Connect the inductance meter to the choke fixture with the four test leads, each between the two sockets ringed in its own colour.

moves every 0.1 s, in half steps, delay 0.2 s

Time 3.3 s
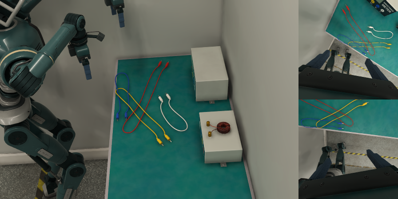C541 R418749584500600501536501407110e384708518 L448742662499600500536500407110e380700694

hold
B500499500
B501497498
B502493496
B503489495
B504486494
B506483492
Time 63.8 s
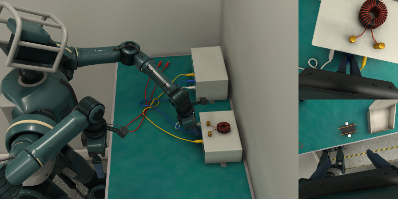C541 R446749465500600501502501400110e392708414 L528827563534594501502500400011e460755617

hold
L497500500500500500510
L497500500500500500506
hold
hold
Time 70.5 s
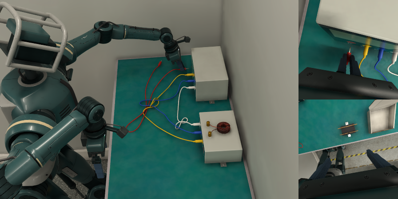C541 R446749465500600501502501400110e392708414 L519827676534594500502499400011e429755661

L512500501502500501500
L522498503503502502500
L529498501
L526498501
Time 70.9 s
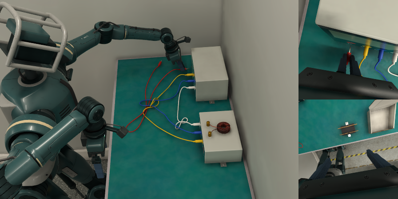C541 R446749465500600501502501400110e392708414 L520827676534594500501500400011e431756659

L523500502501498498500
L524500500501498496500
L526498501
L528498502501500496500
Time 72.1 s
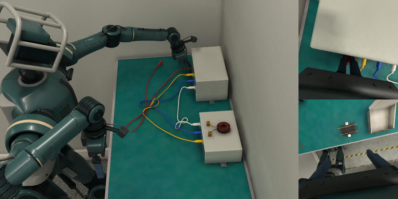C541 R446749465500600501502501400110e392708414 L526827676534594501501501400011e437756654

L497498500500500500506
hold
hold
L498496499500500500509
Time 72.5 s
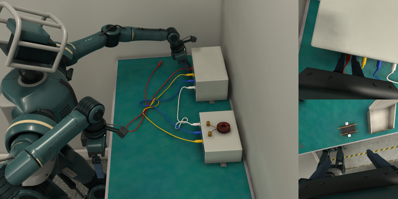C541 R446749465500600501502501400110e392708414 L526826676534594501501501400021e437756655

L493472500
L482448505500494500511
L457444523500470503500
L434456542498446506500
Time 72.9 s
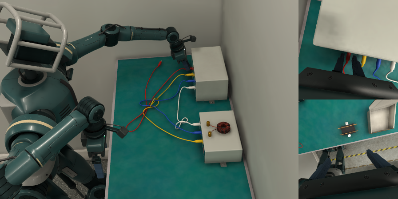C541 R446749465500600501502501400110e392708414 L525823676534594501502501400030e434753658

L423478554495430507500
L425496555495424507500
L425510555495422507500
L427516556497422505500e471492517
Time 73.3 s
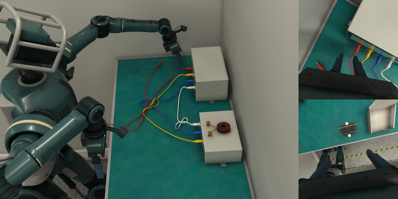C541 R446749465500600501502501400110e392708414 L513815683529595511533500406030e424748664

L425524555495422504500
L430528548495426504500
L444528539495440504500
L461522529496458502500
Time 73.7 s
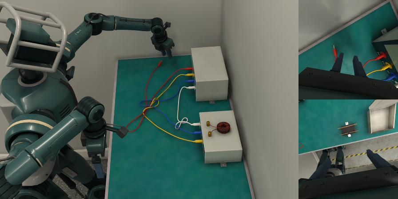C541 R446749465500600501502501400110e392708414 L498818695517596522579500438030e417747668

L480512515497478500500
hold
hold
hold
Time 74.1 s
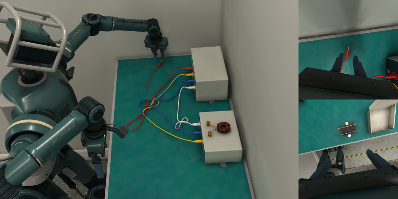C541 R446749465500600501502501400110e392708414 L489822701508597523594500467030e415749669

hold
L500518500
L503536500
L503546500
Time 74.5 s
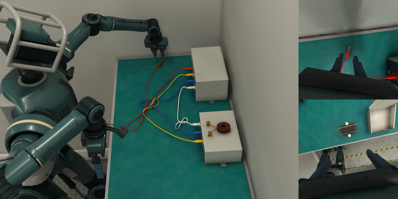C541 R446749465500600501502501400110e392708414 L489823701508597523594500467030e415749669

L502544501
L500540500
L500530500
L500518500
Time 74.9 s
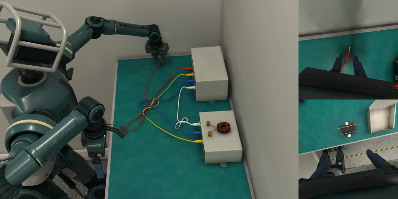C541 R446749465500600501502501400110e392708414 L489833701508597523594500467030e418752668

hold
hold
L500498500500498500470
hold
hold
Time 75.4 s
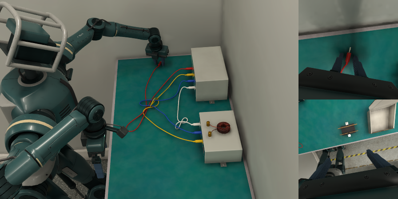C541 R446749465500600501502501400110e392708414 L489835701508597523594500467030e418753667

hold
hold
hold
hold
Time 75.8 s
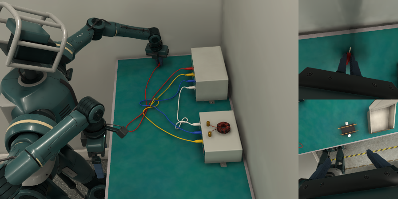C541 R446749465500600501502501400110e392708414 L489835701507597523595500467011e419753667

hold
L501472498
L501442491501502498500
L503424461501510498500
L507430424500518500500e472468515
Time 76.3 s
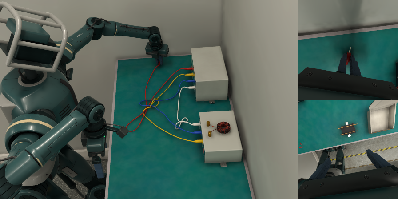C541 R446749465500600501502501400110e392708414 L489831701508597523595500467011e418753667

L513456394499522502500
L514482378499526502500
L514498371499528502500
L514502371500528500500
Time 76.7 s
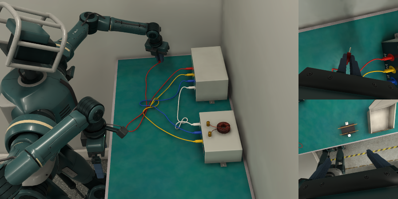C541 R446749465500600501502501400110e392708414 L491819684511597522589500455011e412747670

L516502369500528500500e530496489
L516500369498528499500e534492487
L514498371497528500500
L513500370499528502500
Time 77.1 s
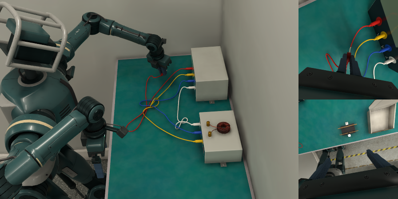C541 R446749465500600501502501400110e392708414 L495819654516597519577500436011e418746668

L514500371500528500500
L516502369500528500500
L514500371500528500500e564498457
L514500368500528500500e567494449
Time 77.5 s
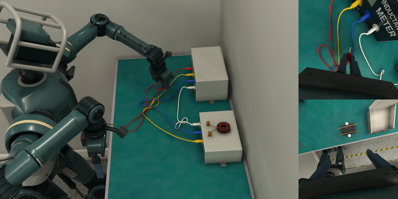C541 R446749465500600501502501400110e392708414 L497819630519597516564500423011e425747664

L514498371500528500500
L516500369499528502500
L514500371499528502500
L514500368498528499500e560502425
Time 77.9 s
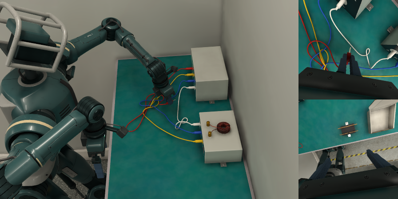C541 R446749465500600501502501400110e392708414 L501819599521597511545500411011e443747650

L513500370498528499500
L514498371500528500500
L514500371500528500500
L514500371500528500500e541504399
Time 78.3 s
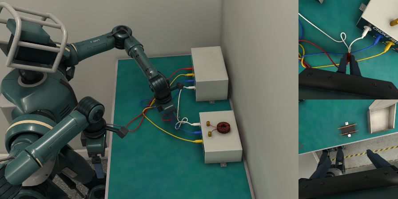C541 R446749465500600501502501400110e392708414 L503819575523597507529500404011e452748637

L521504378498526499500e532504402
L532508388498524499500
L548520414498520499500
L561528440498514499500
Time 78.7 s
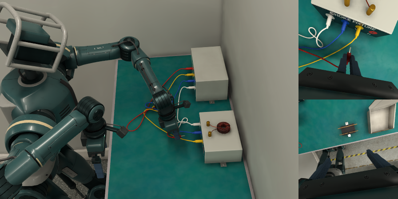C541 R446749465500600501502501400110e392708414 L508820547523597502508500400011e462750612

L562530470
L551526489501502498500
L532514500
hold
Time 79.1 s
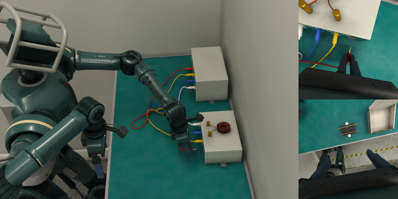C541 R446749465500600501502501400110e392708414 L518825538523597500501500400011e463755599

L502500501498500499500
hold
hold
L512500501
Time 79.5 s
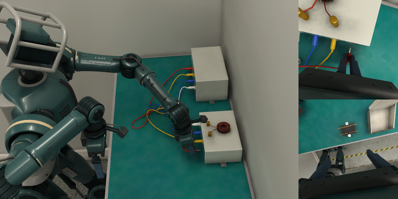C541 R446749465500600501502501400110e392708414 L521827538524597500501500400011e463756596

L523500502500498503500
L527502499
L524502500
L526500501
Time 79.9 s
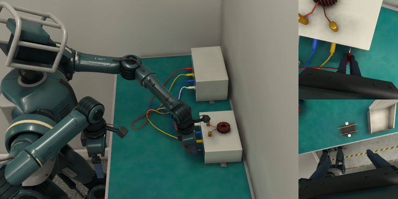C541 R446749465500600501502501400110e392708414 L524827539523597500502500400011e463757594

L528500502500500497500
L528500502501500496500
L530500502500500493500
L525500503
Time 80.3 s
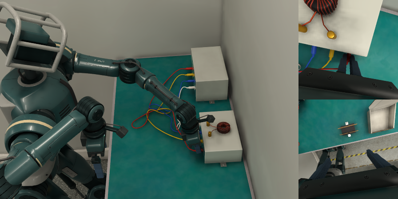C541 R446749465500600501502501400110e392708414 L528827538522597500502500400011e462758588

L522500503
L510500502499498494500
L499502502500498497500
L497502500
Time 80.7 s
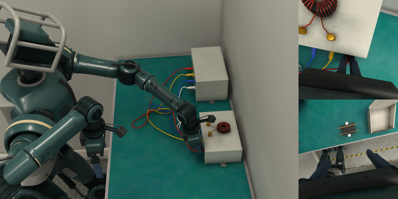C541 R446749465500600501502501400110e392708414 L528827538522597501502500400011e462758588

hold
L499502502500500500500
hold
hold
L499502502500500500510
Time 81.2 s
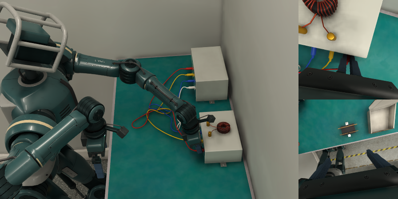C541 R446749465500600501502501400110e392708414 L528827538523597500502500400011e462758590

L497502500500500500506
L500500500
hold
L500494500500500500507
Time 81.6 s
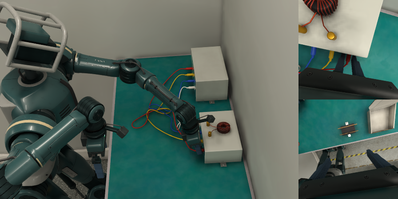C541 R446749465500600501502501400110e392708414 L528827538524597500502500400017e462758590

L493472500e505476513
L484446499500500500525
L462422498
L439408496500500500540
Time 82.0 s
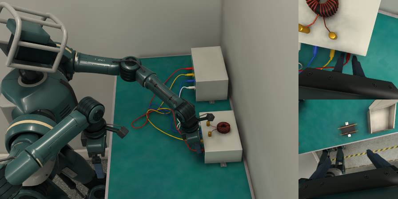C541 R446749465500600501502501400110e392708414 L527823539524597500502500400028e463756591

L421408498
L411414499500500503540e497442549
L406420498500500503539
L411426499502500501540
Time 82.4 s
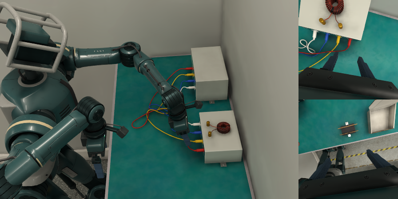C541 R446749465500600501502501400110e392708414 L512803538524597500502500400069e463743604

L428442498500500500532
L451458500
L474480499
hold
